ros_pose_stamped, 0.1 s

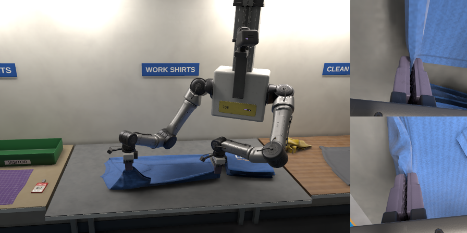R 464 -502 131, 0 -1 -100, -89 -45 0, 3. L 213 -62 63, 0 0 -100, -89 -45 0, 4. Base. Camera 1689 169 944, -89 -30 -35, -33 94 2
right_pose: {position: {x: 0.4637, y: -0.5018, z: 0.1309}, orientation: {x: 0.850, y: -0.526, z: 0.005, w: 0.004}}
right_gripper: {position: 0.0028}
left_pose: {position: {x: 0.2133, y: -0.0620, z: 0.0632}, orientation: {x: -0.851, y: 0.526, z: 0.003, w: 0.000}}
left_gripper: {position: 0.0036}
base: {forward: 0.0000, left: 0.0000, turn_left: 0.000}

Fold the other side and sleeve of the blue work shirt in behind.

right_pose: {position: {x: 0.4422, y: -0.5127, z: 0.1389}, orientation: {x: 0.850, y: -0.526, z: 0.004, w: 0.003}}
right_gripper: {position: 0.0032}
left_pose: {position: {x: 0.2072, y: -0.0654, z: 0.0662}, orientation: {x: -0.850, y: 0.526, z: 0.003, w: 0.000}}
left_gripper: {position: 0.0037}
base: {forward: 0.0001, left: 0.0000, turn_left: 0.000}
